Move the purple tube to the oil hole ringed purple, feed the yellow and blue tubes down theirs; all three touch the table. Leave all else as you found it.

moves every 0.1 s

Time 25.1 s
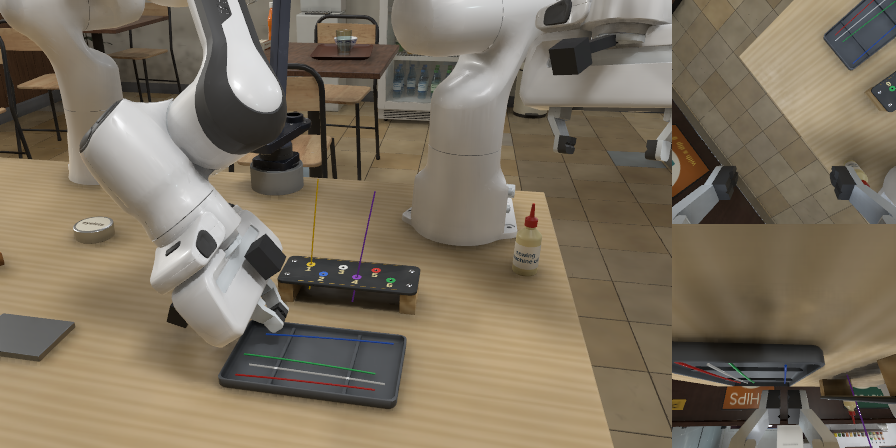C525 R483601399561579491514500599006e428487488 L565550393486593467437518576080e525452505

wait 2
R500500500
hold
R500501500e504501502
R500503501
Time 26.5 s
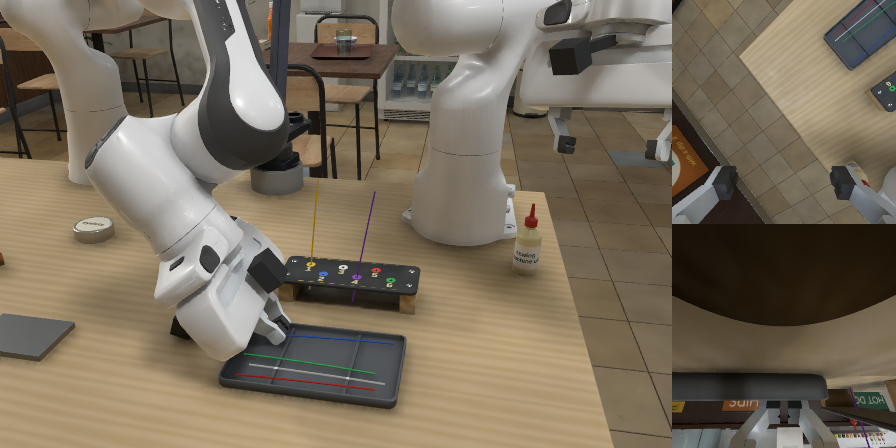C525 R483606399561579491514500599006e429490488 L565550393486593467437518576080e525452505

R500500500500499500494
R500500500
hold
hold
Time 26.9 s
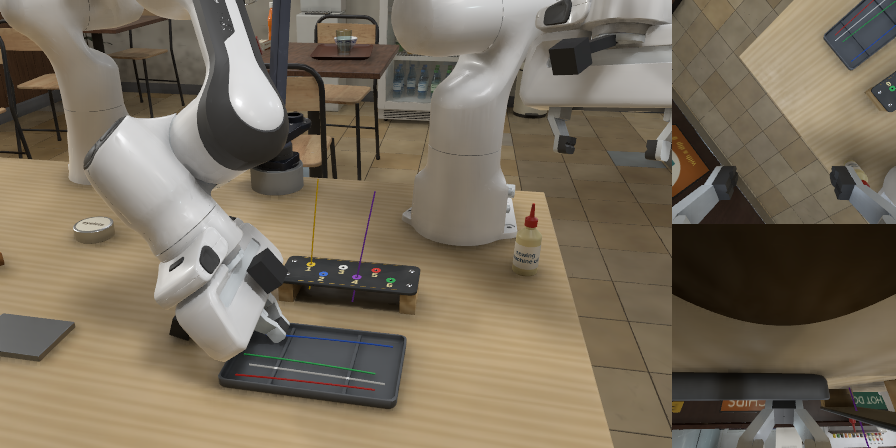C525 R483606399561579492513500599000e429490488 L565550393486593467437518576080e525452505

R500499500
R500495500
R500489500
R500481500
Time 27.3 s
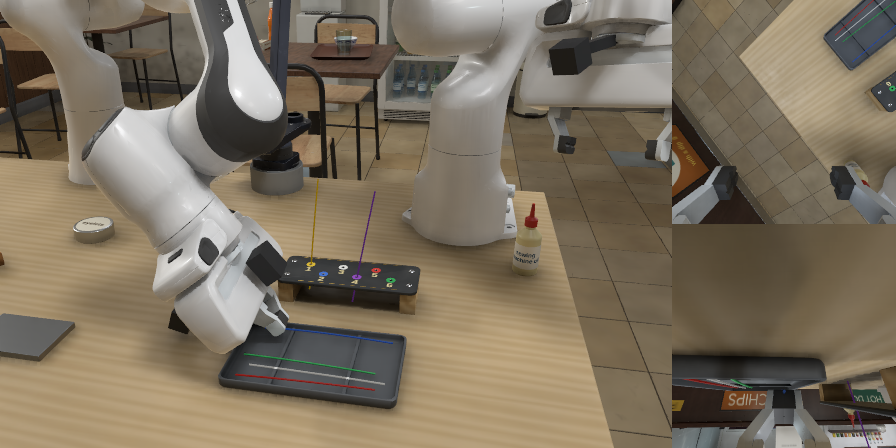C525 R483602399561579492513500599000e429489488 L565550393486593467437518576080e525452505

R500477500
R500479500
R500486500
R501494500
